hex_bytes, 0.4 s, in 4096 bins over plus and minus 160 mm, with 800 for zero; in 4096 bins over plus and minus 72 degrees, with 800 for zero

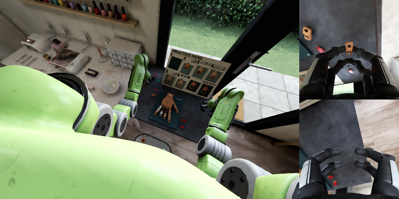R 425 703 249, 0 100 0, 77 0 -63, 25, tips 18 -21 130, 18 20 130, -18 20 131, -18 -20 130. L -29 704 525, 10 99 11, -74 -1 68, 12, tips 18 13 145, 18 -14 145, -18 -4 146, -18 5 146. Base. Camera 762, 0 90 44, 100 0 0

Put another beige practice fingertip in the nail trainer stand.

800800800800800800CE38008008008008008008008008008008008009E33237898BA7FDD34FFF800800800800800800800800800800800800800800800
